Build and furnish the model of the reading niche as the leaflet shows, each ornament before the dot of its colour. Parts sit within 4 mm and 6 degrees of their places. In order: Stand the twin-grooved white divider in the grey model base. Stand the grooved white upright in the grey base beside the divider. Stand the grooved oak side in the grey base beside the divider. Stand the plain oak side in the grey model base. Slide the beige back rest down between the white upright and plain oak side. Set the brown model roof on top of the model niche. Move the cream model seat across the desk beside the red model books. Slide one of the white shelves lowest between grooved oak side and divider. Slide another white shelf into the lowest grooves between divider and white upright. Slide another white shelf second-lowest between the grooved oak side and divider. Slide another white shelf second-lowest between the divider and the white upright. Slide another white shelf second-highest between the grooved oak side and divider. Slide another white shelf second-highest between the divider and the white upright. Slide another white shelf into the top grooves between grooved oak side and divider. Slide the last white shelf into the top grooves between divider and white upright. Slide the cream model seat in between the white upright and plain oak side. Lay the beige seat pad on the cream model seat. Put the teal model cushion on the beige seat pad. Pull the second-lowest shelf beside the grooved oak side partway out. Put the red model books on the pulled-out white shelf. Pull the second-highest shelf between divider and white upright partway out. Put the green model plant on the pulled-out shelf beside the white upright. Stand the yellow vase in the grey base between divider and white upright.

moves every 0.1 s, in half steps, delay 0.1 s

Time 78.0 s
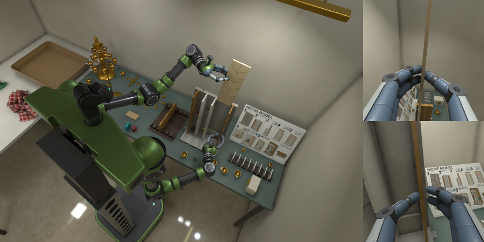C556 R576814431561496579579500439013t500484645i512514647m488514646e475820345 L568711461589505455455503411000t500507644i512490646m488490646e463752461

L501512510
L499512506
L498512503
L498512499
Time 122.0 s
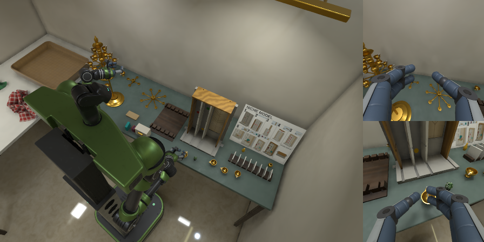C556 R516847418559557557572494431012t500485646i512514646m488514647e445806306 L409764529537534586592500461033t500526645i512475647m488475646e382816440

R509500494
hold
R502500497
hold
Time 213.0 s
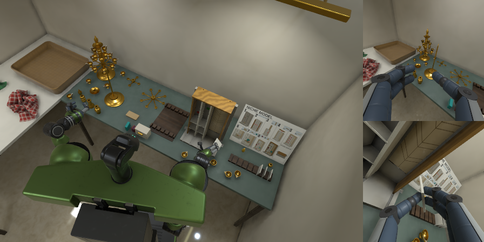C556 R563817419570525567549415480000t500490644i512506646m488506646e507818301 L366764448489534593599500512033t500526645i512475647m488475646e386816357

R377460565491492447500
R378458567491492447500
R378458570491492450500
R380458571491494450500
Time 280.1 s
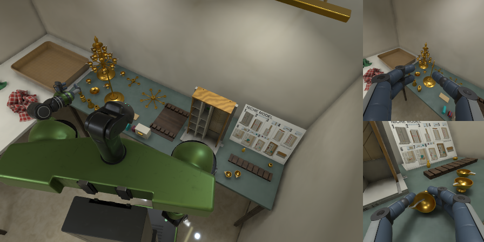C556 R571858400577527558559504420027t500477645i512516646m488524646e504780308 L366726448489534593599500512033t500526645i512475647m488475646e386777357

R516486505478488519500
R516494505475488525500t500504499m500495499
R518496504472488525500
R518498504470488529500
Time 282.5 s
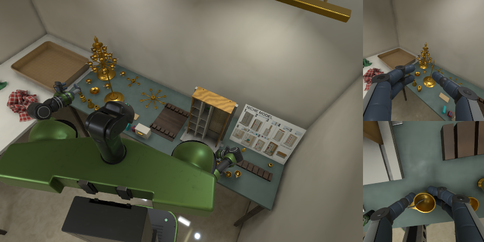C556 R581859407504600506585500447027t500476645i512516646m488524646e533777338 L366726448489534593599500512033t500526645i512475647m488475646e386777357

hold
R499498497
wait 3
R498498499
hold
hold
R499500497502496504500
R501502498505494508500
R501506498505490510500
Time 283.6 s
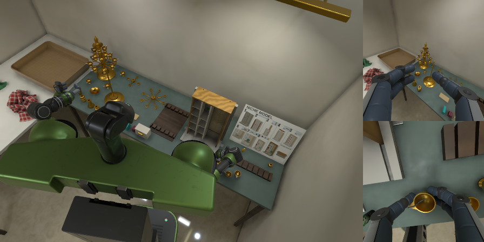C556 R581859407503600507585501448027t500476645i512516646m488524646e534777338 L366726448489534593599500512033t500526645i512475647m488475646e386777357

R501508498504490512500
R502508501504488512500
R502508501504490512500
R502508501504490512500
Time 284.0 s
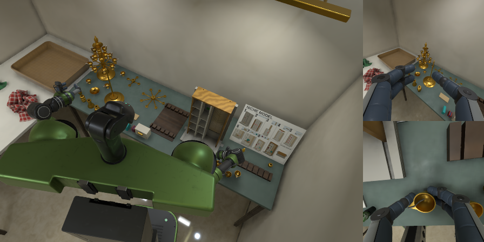C556 R581860407496600509587507452027t500476645i512516646m488524646e537776340 L366726448489534593599500512033t500526645i512475647m488475646e386777357

R501508498503490511500
R501506498503492507500
R499506497
R498504499502498501500
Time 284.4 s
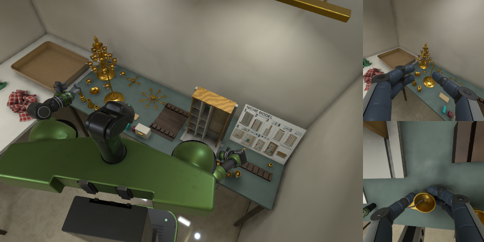C556 R581862407490599510590514458027t500476645i512516646m488524646e542774343 L367726448489534593599500512033t500526645i512475647m488475646e386777357

R498502499
hold
R501500498
hold
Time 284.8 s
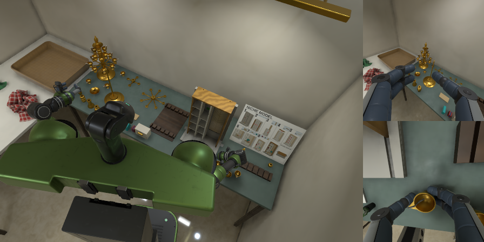C556 R581863407489599511590514458027t500476645i512516646m488524646e542774344 L366726448489534593599500512033t500526645i512475647m488475646e386777357

hold
hold
Rt500502500m500496500
Rt500501500i500499500m500499500
Rt500499500i500501500m500501500
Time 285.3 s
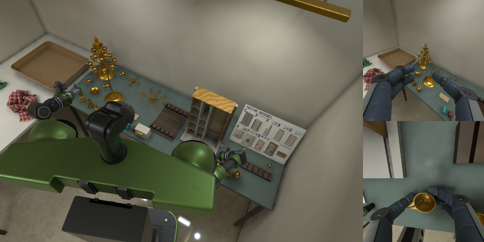C556 R581863407489599511590514458027t500476645i512516646m488524646e543773344 L366726448489534593599500512033t500526645i512475647m488475646e386777357

Rt500498500i500503500m500502500
Rt500497500i500504500m500503500
Rt500496500i500505500m500504500
Rt500489500i500516500m500510500
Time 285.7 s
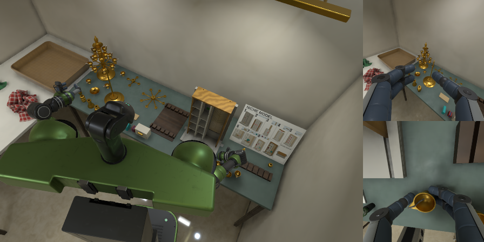C556 R581863407489599511590514458032t500474645i512519646m488527647e543773344 L366726448489534593599500512033t500526645i512475647m488475646e386777357

Rt500491500i500515500m500508500
hold
hold
hold
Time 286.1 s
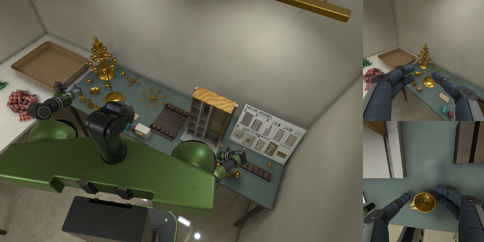C556 R581863407489599511590514458053t500464645i512534646m488535647e542773344 L366726448489534593599500512033t500526645i512475647m488475646e386777357

R499490497i500501500
R500478496
R501464494
R504454493
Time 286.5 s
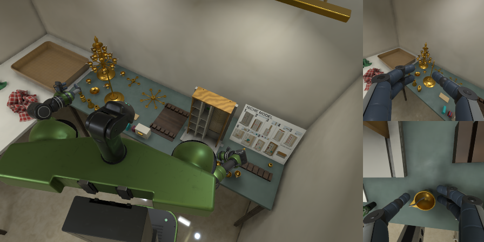C556 R581861407489599511590514458053t500464645i512534646m488535647e542774343 L367726448489534593599500512033t500526645i512475647m488475646e386777357

R504450493
R504452493
R503462495
R502474497
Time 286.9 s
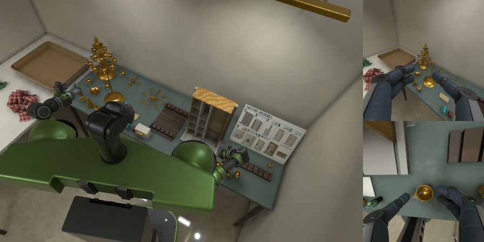C556 R582853406489599511590514458053t500464645i512534646m488535647e539775341 L366726448489534593599500512033t500526645i512475647m488475646e386777357

hold
R499494497
R501496498
hold
hold
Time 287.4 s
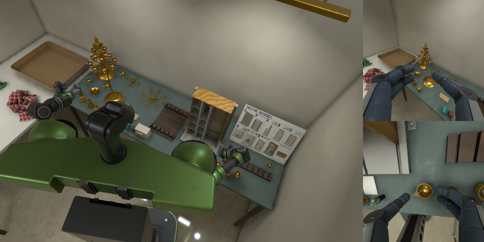C556 R582851406489599511590514458053t500464645i512534646m488535647e539775340 L366726448489534593599500512033t500526645i512475647m488475646e386777357

hold
R483500508498500499500t500496500i500504500m500504500
R462502519497502498500t500494500i500507500m500506500
R434502534495502497500i500506500
R412502546493502496500
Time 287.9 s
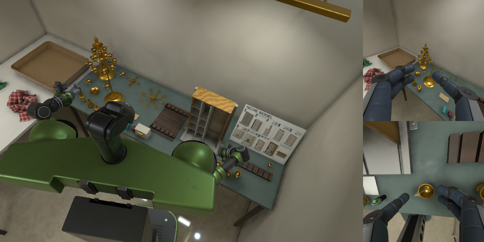C556 R580851407490599510590514458059t500462645i512537646m488537647e538776340 L367725448489534593599500512033t500526645i512475647m488475646e386777357

R396502557493502493500
R386506561493504493500
R384508562493504493500
R383508559493504493500
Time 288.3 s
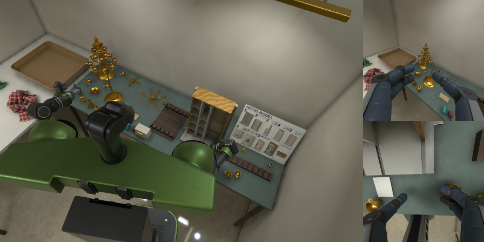C556 R562852417494600505589508456065t500459645i512541646m488540647e529778340 L366726448489534593599500512033t500526645i512475647m488475646e386777357

R390504556494504494500
R397500551496504495500
R414500543496502495500
R433502531498502496500
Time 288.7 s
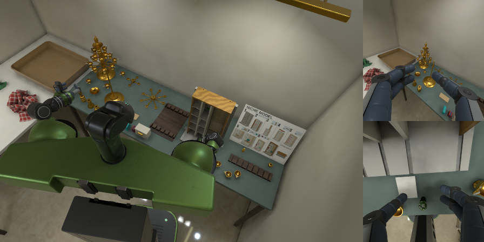C556 R546853425498600501589503454065t500459645i512541646m488540647e525778342 L366726448489534593599500512033t500526645i512475647m488475646e386777357

R457504520
R478504510
R491502504
R497502501
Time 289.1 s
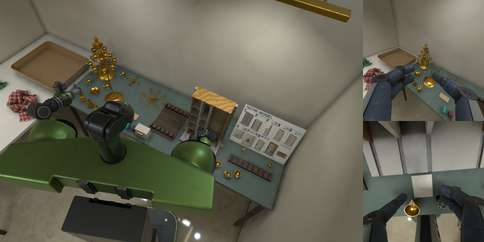C556 R537854430500600500588500453065t500459645i512541646m488540647e522778343 L366726448489534593599500512033t500526645i512475647m488475646e386777357

R498500499
hold
hold
R499512497
R501526498
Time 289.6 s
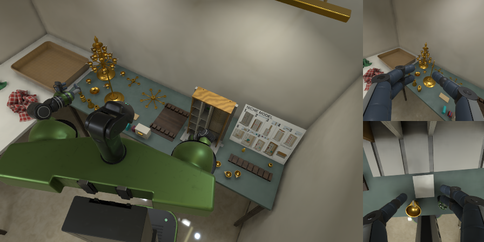C556 R537854430499600500588501453065t500459645i512541646m488540647e522778343 L366726448489534593599500512033t500526645i512475647m488475646e386777357

R501538498
R502542501501500498500
R501542498
R499538497
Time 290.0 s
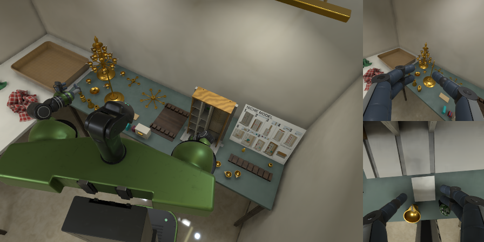C556 R537860430500600500588500453065t500459645i512541646m488540647e523777345 L366726448489534593599500512033t500526645i512475647m488475646e386777357

R499528497
R501518498
hold
R501504498
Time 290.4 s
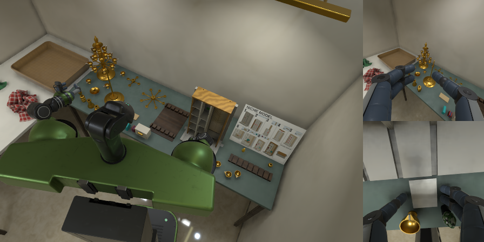C556 R537865430500600500588500453065t500459645i512541646m488540647e524777347 L366726448489534593599500512033t500526645i512475647m488475646e386777357

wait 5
R501502498m500501500
R501502498500500500500
hold
hold
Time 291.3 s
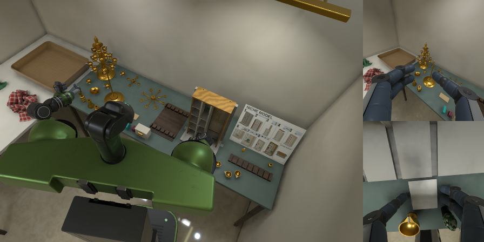C556 R537865430500600500588500453065t500459645i512541646m488541646e524777347 L366726448489534593599500512033t500526645i512475647m488475646e386777357

Rt500505500i500495500m500495500
hold
Rt500505500i500495500
Rt500505500i500495500m500495500
Rt500505500i500495500m500495500
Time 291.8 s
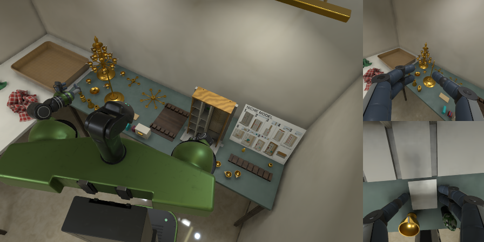C556 R537865430501600500588500453058t500462645i512537646m488539646e524777347 L366726448489534593599500512033t500526645i512475647m488475646e386777357

Rt500505500i500495500m500495500
Rt500505500i500495500m500495500
Rt500505500i500495500m500495500
Rt500499500i500501500m500495500
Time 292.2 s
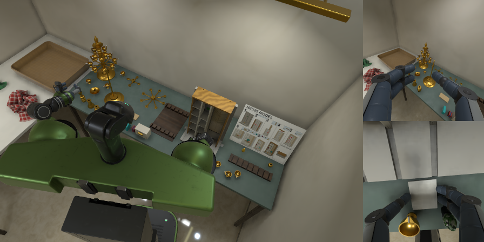C556 R537865430500600500588500453049t500467645i512532646m488534646e524777347 L366726448489534593599500512033t500526645i512475647m488475646e386777357

Rt500499500i500501500m500495500
Rt500503500i500498500m500499500
Ri500497500
R504502498
R511500497
R522500495
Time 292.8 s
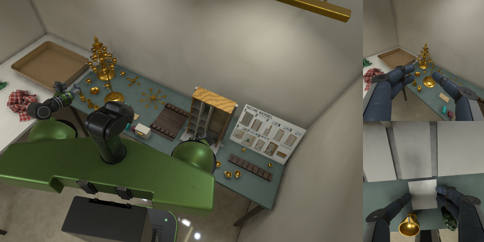C556 R537865430500600500588500453048t500468646i512532647m488533647e524777347 L366726448489534593599500512033t500526645i512475647m488475646e386777357

R530500490t500503499
R536502487
R541502481500502500500
R543500477500504500500
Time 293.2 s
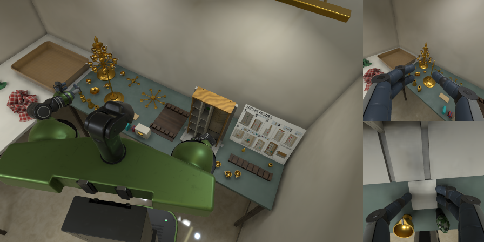C556 R542865429500600500588500453047t500468645i512532647m488533646e526777347 L366726448489534593599500512033t500526645i512475647m488475646e386777357

R545500474500506500500
R544502471500508500500
R544502471498508499500
R542502470498510499500
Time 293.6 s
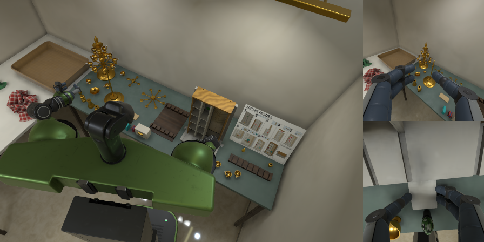C556 R548865426500600501587500451047t500468645i512532647m488533646e527777346 L366726448489534593599500512033t500526645i512475647m488475646e386777357

R542502467498510499500
R537502464500514500500
R529500461500518500500
R518502460500522500500
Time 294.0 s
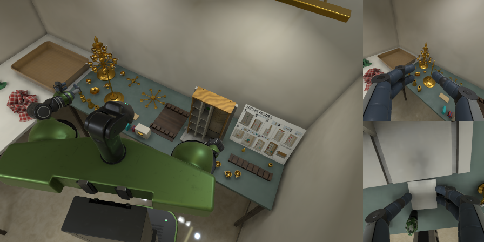C556 R555865421500600500584500446047t500468645i512532647m488533646e528777343 L366726448489534593599500512033t500526645i512475647m488475646e386777357

R508502460500524500500
R502502463500526500500
R500502467500528500500
R500502469500528500500
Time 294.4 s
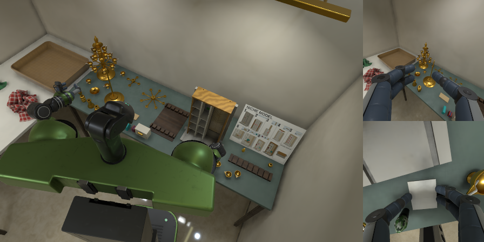C556 R557865415500600500575500434046t500468645i512532647m488533646e524780335 L366726448489534593599500512033t500526645i512475647m488475646e386777357

R501502468500528500500
R503502464498524499500
R505502458498520499500
R506502452
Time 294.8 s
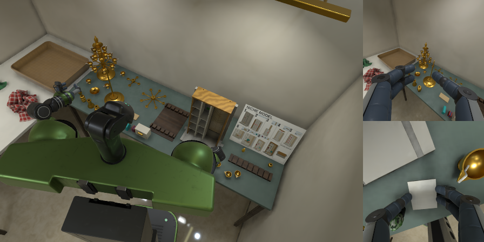C556 R558865410500600500564500424046t500468645i512531647m488533646e520781330 L366726448489534593599500512033t500526645i512475647m488475646e386777357

R504502448500504500500
R501502449500494500500
R493502451500484500500
R486502458500478500500
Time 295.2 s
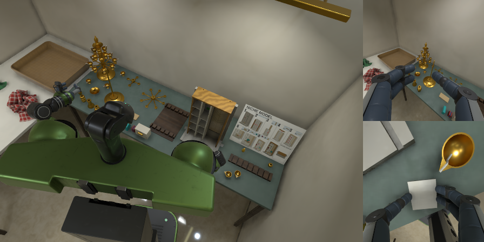C556 R558865402500600500563500422046t500468645i512531647m488533646e517781325 L366726448489534593599500512033t500526645i512475647m488475646e386777357

R482502465500474500500
R483502475500474500500
R483502482499472502500
R483502485499472502500
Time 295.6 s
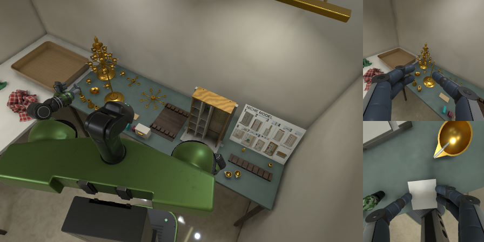C556 R556865397501600501573500432046t500469645i512532647m488533646e515781323 L366726448489534593599500512033t500526645i512475647m488475646e386777357

R486502489499472502500
R487502490500472500500
R488502493500472500500
R490502494500472500500
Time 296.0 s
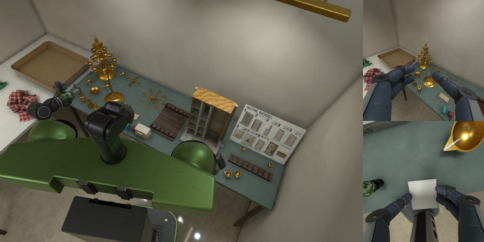C556 R554865395500600501583500444046t500469645i512532647m488533647e516781323 L366726448489534593599500512033t500526645i512475647m488475646e386777357

R492502495500472500500
R492502495500474500500
R492502495500474500500
R493502496499478502500
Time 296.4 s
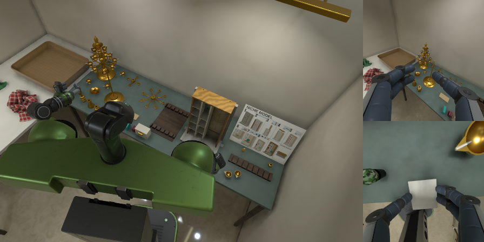C556 R552865395500600501590500457046t500469645i512532647m488533647e516781324 L366726448489534593599500512033t500526645i512475647m488475646e386777357

R495502497499482502500
hold
R498502499500494500500
hold
